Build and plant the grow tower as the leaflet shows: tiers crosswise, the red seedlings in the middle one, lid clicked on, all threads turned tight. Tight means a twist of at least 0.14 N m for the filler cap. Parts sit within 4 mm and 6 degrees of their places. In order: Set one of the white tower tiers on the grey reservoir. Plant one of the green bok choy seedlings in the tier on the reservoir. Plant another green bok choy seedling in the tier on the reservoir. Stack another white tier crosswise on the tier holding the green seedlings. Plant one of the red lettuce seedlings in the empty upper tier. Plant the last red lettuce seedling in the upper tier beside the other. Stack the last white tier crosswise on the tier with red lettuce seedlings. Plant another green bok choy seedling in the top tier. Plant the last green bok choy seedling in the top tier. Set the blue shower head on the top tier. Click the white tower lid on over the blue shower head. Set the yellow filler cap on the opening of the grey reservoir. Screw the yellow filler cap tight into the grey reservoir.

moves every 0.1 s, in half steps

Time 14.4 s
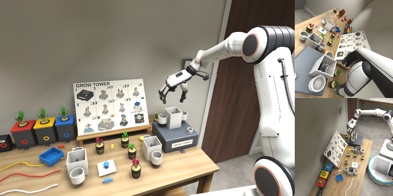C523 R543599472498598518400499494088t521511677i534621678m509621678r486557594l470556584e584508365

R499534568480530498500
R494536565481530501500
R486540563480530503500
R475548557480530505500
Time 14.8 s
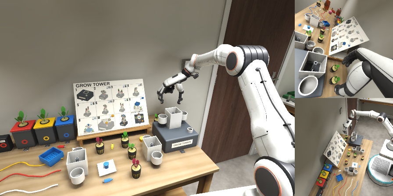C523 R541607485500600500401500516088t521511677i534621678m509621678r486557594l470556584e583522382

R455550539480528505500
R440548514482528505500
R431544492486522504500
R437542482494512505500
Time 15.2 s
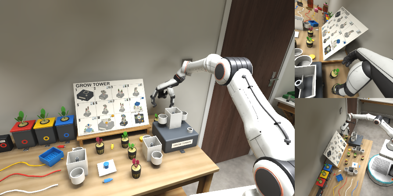C523 R528617487496599486406501533088t521511677i534621678m509621678r486557594l470556584e578532389

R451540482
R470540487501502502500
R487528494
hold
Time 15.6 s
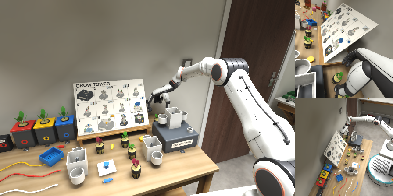C523 R522625485495599486406500535088t521511677i534621678m509621678r486557594l470556584e575533389

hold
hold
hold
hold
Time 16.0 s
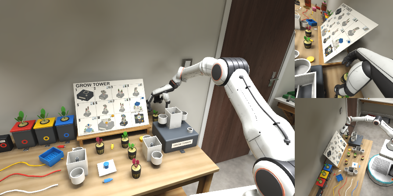C523 R522625485495599487406500535088t521511677i534621678m509621678r486557594l470556584e575533389

hold
hold
hold
R499490512510508495500t500503500i500497500m500497500
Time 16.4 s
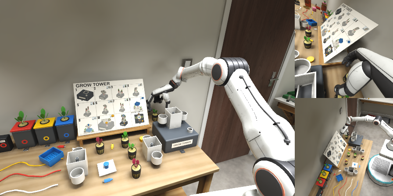C523 R522625486495599487406500535088t521511677i534621678m509621678r486557594l470556584e575533389

R494484527521518492500t500509500i500492500m500492500
R491480531526522491500t500512500i500488500m500488500
R492484529524522488500t500511500i500488500m500489500
R490484528525522486500t500503500i500498500m500499500r500500499
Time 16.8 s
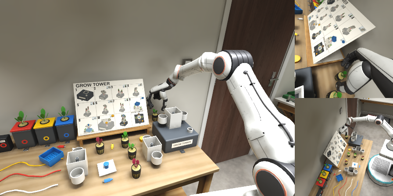C523 R521622493503600504413501550062t521524677i534607678m509608678r486557594l470556584e573526384

R492488529525522484500t501514498i499494499m500494499r500501497l500500498
R491494531525522484500t500502500i500498500m500498500r500501500l500499500
R490502533523522484500t500505500i500496500m500496500r500500501
R491514522518514489500t500496501i501501501m500500501
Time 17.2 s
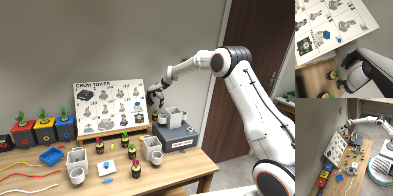C523 R519621501516597518422501563053t521530676i533604678m509605678r486557594l470555584e569522380

R495524511510506493500i500501500
R501520504i500501500m500501500
R500506500t500499500
R501498498502500501500
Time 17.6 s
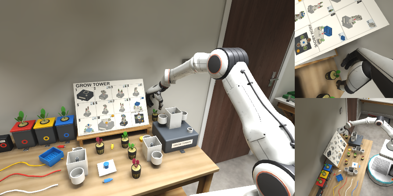C523 R519625502518596521424501564057t522527677i533606678m509606678r486557594l470555584e567524380

hold
hold
R503524497
R505550497
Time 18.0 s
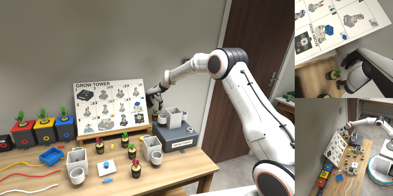C523 R519628502518596521424500564057t522527677i533606678m509606678r486557594l470555584e567524380

R505564497
R502556499
R501544498
R501534498
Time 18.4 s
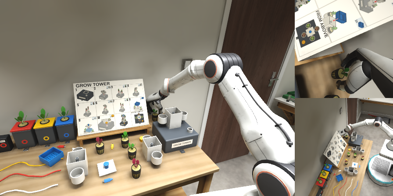C523 R519640502518596521424501565057t522527677i533606678m509606678r486557594l470555584e566528384

R502516499
R502504499
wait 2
Rt500506500i500494500m500495500
Rt500512500i500489500m500489500
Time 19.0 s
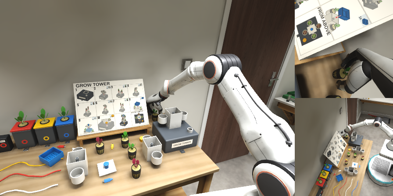C523 R519641502518596521424500564054t522529677i533604678m509605678r486557594l470555584e565529384

Rt500512500i500488500m500488500
Rt500501500i500499500m500499500
Rt500503499i500498499m500500499r500500498l501501499
Rt501507498i499497499m500499499r500500496l501501496
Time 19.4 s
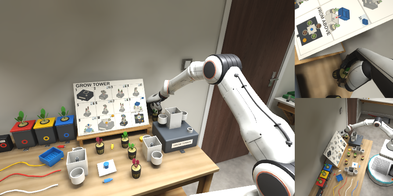C523 R519641502518596521424500564040t521536677i534597678m509597678r486557593l470555584e565529384

R502486499r500500496
R502466499i499495499m500497499r500500496l501501496
R512444501t500505499r500500496l501501496
R525430507i500495499r500501496
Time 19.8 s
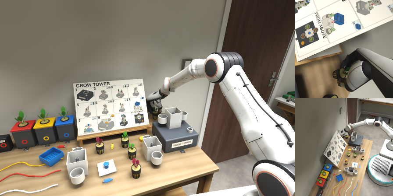C523 R520635502518596521424500564037t522538676i533596678m509596677r486557588l470557578e566527383

R542422512r500501496l500501497
R560420517r500501496l500501497
R566422511
R560420493r499501497l500501497
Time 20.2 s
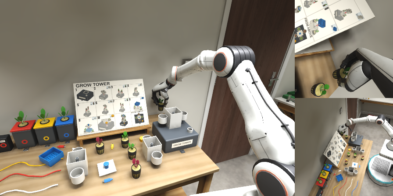C523 R531619506518596521423500564037t521537676i534596678m509596677r486558583l470558575e572521379

R544418465500502500500
R524420440t501506499r499502498l500501498
R503428424498508499500
R489436416498518499500
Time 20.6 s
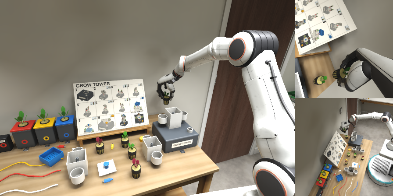C523 R537602495518596521425499566037t521537676i534596678m509596677r485560580l469559572e576509366

R482442413499524498500r500502499
R480444413499528498500
R478442410498530499500
R478442410498530499500
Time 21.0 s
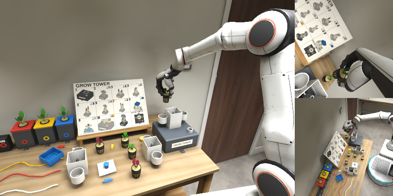C523 R533590476521596518440499580037t521537676i534596678m509596677r486561580l469559572e577499348

R477448408498532499500
R476456405498532499500
R478480410496528499500
R480512419496524499500
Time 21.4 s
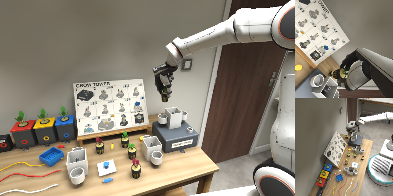C523 R528582457524596513459498591037t521537676i534596678m509596677r486561580l469559572e579495332

R484544439498518499500
R491560466499510498500
R498562487
R499554496
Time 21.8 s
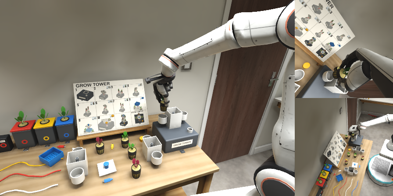C523 R526593448526596510468499595037t521537676i534596678m509596677r486561580l469559572e578494331

R501534498
hold
hold
hold
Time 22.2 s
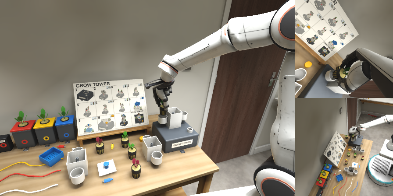C523 R526598448526596509467500595037t521537676i534596678m509596677r486561580l469559572e577495332

R503514497
R501532496
R501540496
R501538498
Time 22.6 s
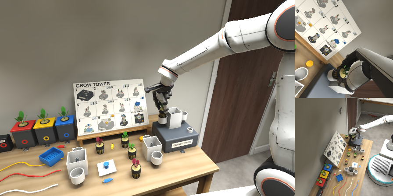C523 R526603448526596509467500595037t521537676i534596678m509596677r486561580l469559572e576495334

R502530499
R502522499
R502510499
hold
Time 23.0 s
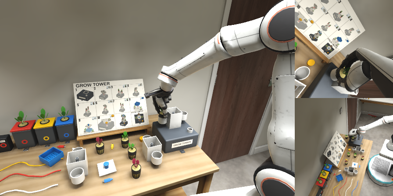C523 R526609448526596509467500595037t521537676i534596678m509596677r486561580l469559572e575496336

hold
hold
Rt501503500i500498500m500499500
Rt499500500i500499500m500499500
R502496499t500499500i500501500m500501500
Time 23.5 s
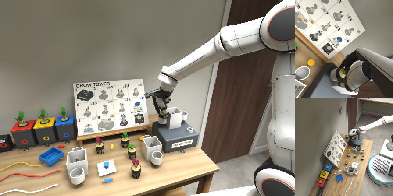C523 R526609448526596509467500595039t521536677i534596678m509596677r486561580l469559572e575496336

Rt500499500i500502500m500502500
Rt500498500i500503500m500503500
Rt500497500i500503500m500503500
Rt500492500i500507500m500507500r500497504l501498505
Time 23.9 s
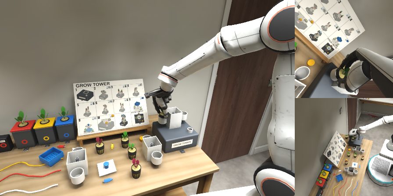C523 R526609448526596509467500595045t521533677i534600678m509600677r486561580l469559572e575496336

Rr500498504l500498504
Rr500497509l501498508
Rr500499506l500499505
Rr500500503
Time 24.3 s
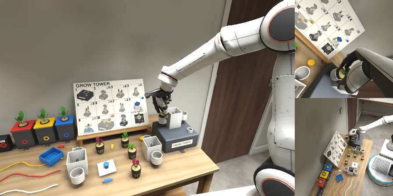C523 R526609448526596509467500595056t521528677i534605678m509605677r486558589l469556580e575496336

Rr500500503l501500502
Rl501500502
Rr500500503l501500502
R502494499r500500503l500500502
R502492499r500499502
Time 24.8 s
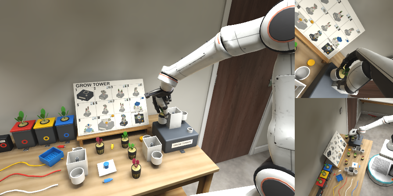C523 R526608448526596509467500595056t521527677i534605678m509605677r486558592l469556583e575496336

R501478498l501499502
R501460498
R502434499499496502500
R505414497499486504500
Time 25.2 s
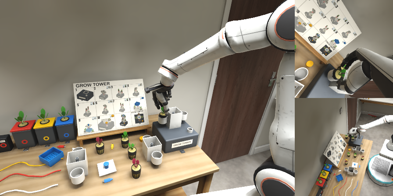C523 R526600448526596510466500594056t521527677i534605678m509605677r486557594l470555585e577495333

R506406502498478506500
R508410507496472505500
R513426518494468507500
R517448534494468507500
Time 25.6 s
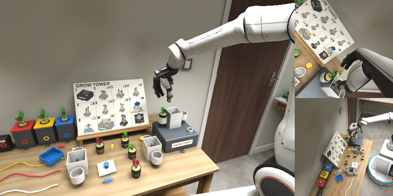C523 R527582450520597512448500586056t521527677i534605678m509605677r486557594l470555585e582494327

R521470548496470507500
R524498555496468507500
R525522557494466507500
R523538557494466507500
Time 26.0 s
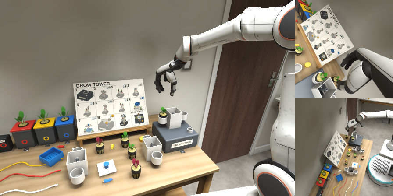C523 R531581461513598512429501570056t521527677i534605678m509605677r486557594l470555585e581495337

R522544554496466507500
R522550552494464507500
R521552550494464507500
R521554550493464504500
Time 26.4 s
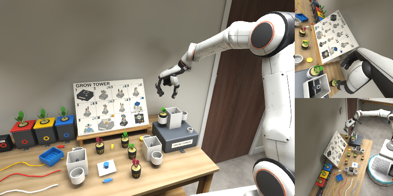C523 R534591473506599510413500549056t521527677i534605678m509605677r486557594l470555585e581502355

R520552547493466504500
R520556547493466504500
R520558545493466504500
R518564545493466502500
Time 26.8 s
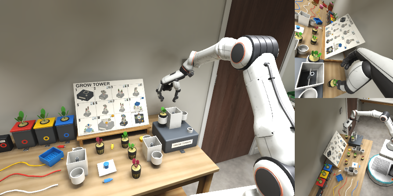C523 R538603483501600505403500524056t521527677i534605678m509605677r486557594l470555585e581516376

R517570542494466500500
R511570534494472500500
R510568524496478501500
R507558512498488501500
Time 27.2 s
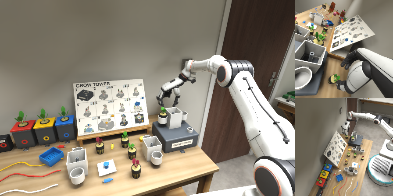C523 R540618490500600500400500502056t521527677i534605678m509605677r486557594l470555585e582537393

R503546503
R501526498
R501508498
R500498500
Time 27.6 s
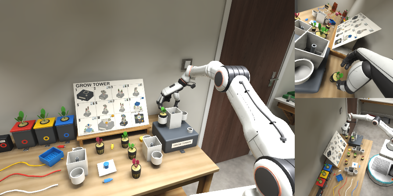C523 R541625491499600500400499501056t521527677i534605678m509605677r486557594l470555585e582541395

hold
hold
hold
R501524498501498498500
R500550500
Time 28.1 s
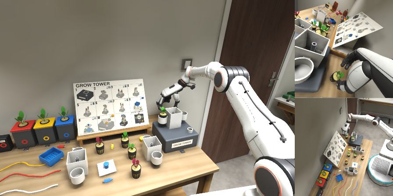C523 R540628491500600500400500500056t521527677i534605678m509605677r486557594l470555585e582542395

R500562500
R500554500502500501500
R501546498
R501532498
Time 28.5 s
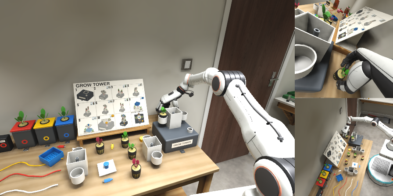C523 R540640492500600500400500500056t521527677i534605678m509605677r486557594l470555585e581546397

R502518499
hold
hold
hold
hold
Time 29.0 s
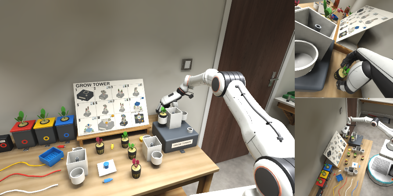C523 R540641492500600500400500500056t521527677i534605678m509605677r486557594l470555585e581547398

hold
Rt500506500i500493500m500495501
Rt500511500i500488500m500490501
Rt500512500i500487500m500488500
Rt500509500i499493500m500494500
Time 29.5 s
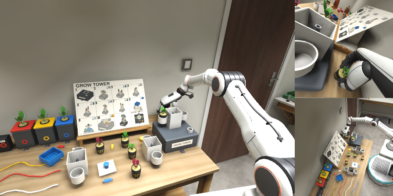C523 R540641492500600500400500500037t521536677i535595679m509595678r486557594l470555585e581547398

Rt501500499i499497499m500499499
Rt501504499i499496499m500498499r500500499l500501499
Rt501508498i499495498m500497498r500500496l501500496
Rm500498499l501501496
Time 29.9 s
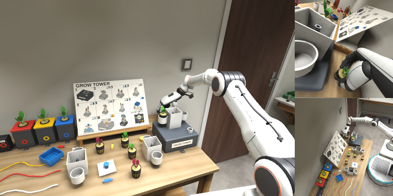C523 R540641492500600500400500500037t521536677i534594678m509594677r486557591l470556582e581547398

R501486496i499494499m500497500r500500496l501501496
R503464497t501508498m500497500r500500496l501501496
R512440501500504500500r500500496
R527426508500510500500r500501496l500501497
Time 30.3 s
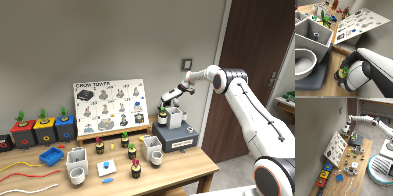C523 R542633492500600501400500502037t521536676i534594679m509594678r486557586l470557578e582544396

R542424512500520500500r500501496l500500497
R548434514500530500500r499501496l500501497
R550444513500536500500
R550448508500538500500r499501497l500501498
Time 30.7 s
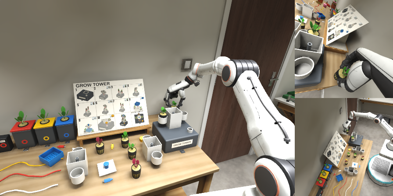C523 R552619495500600500403500525037t521536676i534594679m509594678r486558582l469558574e586535392

R545450496500538500500
R537450482500538500500t500508499r500502498l500501498
R526450468500538500500
R518454459500538500500
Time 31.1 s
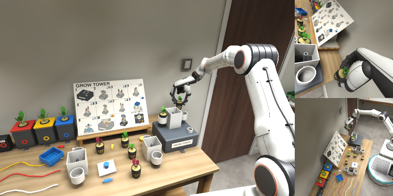C523 R559609491499600500414500552037t520536677i534594679m509594678r486560580l469559572e589520380

R511458455501538498500r499502499
R506462452501538498500
R501464446501538498500
R500466444500538500500
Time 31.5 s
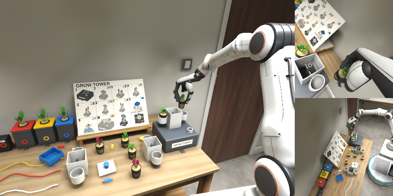C523 R560602480500600500434500575037t520536677i534594679m509594678r485561579l469559572e588506363

R496466441500536500500
R495466438501536498500
R496470434499536498500
R495474432498534499500
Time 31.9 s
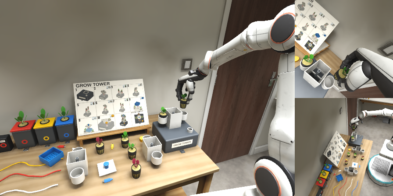C523 R560595467499600501457499590037t520536677i534594679m509594678r485561579l469559572e586497344

R496490441498528499500
R497512460499516498500
R500522479499506498500
R500514492498502499500
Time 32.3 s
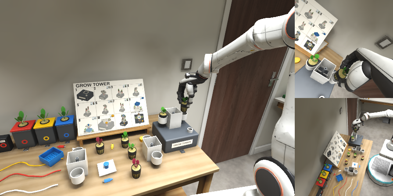C523 R559598460500600501467499595037t520536677i534594679m509594678r485561579l469559572e586495334

hold
hold
R500518500
R500536500
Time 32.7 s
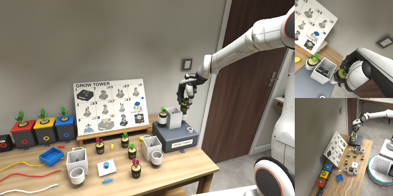C523 R559600460500600500468500595037t520536677i534594679m509594678r485561579l469559572e586495335

R501546498
R502542499
R502534499
R501526498
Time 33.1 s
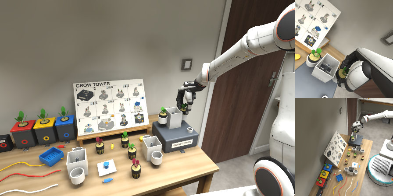C523 R559609460500600500467500595037t520536677i534594679m509594678r485561579l469559572e585496339

R501514498
hold
hold
R501498498t501506499i500496499m500499500
R501496498t500502500i500499500
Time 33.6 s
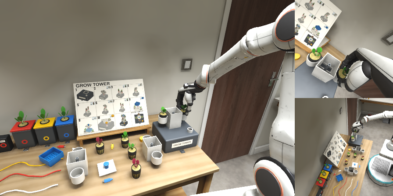C523 R559610460500600500467500595037t520536677i534594679m509594678r485561579l469559572e585496340

R501494498t500499500i500501500m500501500
R502494499t500499500i500501500m500501500
R502490501t500498500i500502500m500502500
R501486498t500498500i500503500m500503500
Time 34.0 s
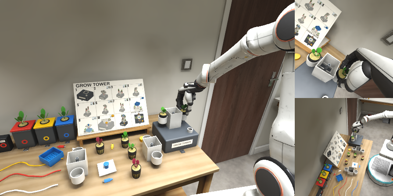C523 R559609460500600500468500595040t520534677i534595679m509595678r485561579l469559572e585496340

R501472498t500495500i499507500m500506500r500499502l500499502
R497456495t501491500i500512500m500511500
R486434483t501487500i500514499m500515500r500497508l501497507
R471424464t501484500i500515499m500516500r500498506l501499504
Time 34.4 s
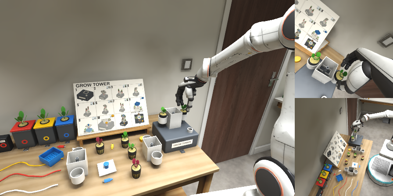C523 R557600459500600500468500595063t521524677i534608679m509608678r485559583l468557575e586495334

R452432449t500487500i500513500m500514500l501498507
R439450436t500493500i500508500r501498505l501499506
R431468428498498499500
R428476425r500500503
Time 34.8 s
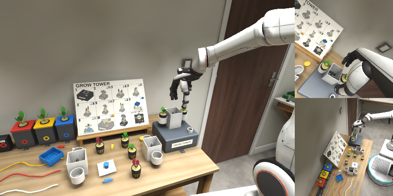C523 R545589446500600501467499595088t521512677i534621678m509621678r486556590l469555583e587493321

R427484422r500500502l501500501
R428488425r500501502
R428492425498498501500r500501502
R428498425
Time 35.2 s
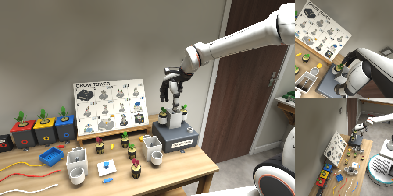C523 R530586430500600501467499594088t521512677i534621678m509621678r486557593l470555584e590493311

R428512425
R433528430498498501500
R443554440
R454574451
